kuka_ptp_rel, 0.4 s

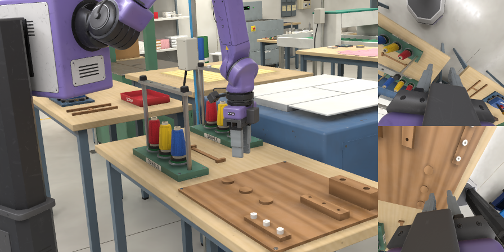R joints 155 34 -41 130 -31 -13 72, 263 -464 150, 0 1 -100, -100 -6 0, 30. L joints 113 73 83 125 -35 -121 -89, 401 268 372, 1 -1 -100, 5 100 -1, 41. Torso joints 839. Base. Camera -784 -1088 534, 77 58 -25, 59 -81 -6

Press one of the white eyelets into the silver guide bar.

R: PTP_REL {A1 -1.99, A2 12.63, A3 -5.77, A4 -7.90, A5 -11.98, A6 3.09, A7 -16.02}
L: PTP_REL {A1 2.70, A2 7.79, A3 -1.53, A4 3.05, A5 2.15, A6 -4.59, A7 15.00}
